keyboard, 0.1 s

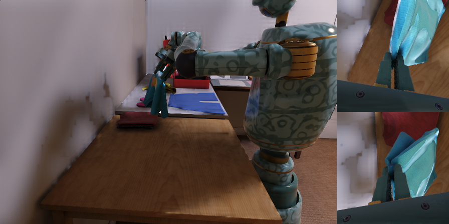R -56 198 1112, -51 82 -25, 79 56 24, 7. L -17 198 989, -58 81 3, 79 56 24, 7. Base. Camera 485, 1 35 94, 100 -2 0

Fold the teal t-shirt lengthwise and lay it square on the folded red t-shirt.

R> a8 f1 w3 e1 j1 x3 L> a11 f1 w2 e1 j1
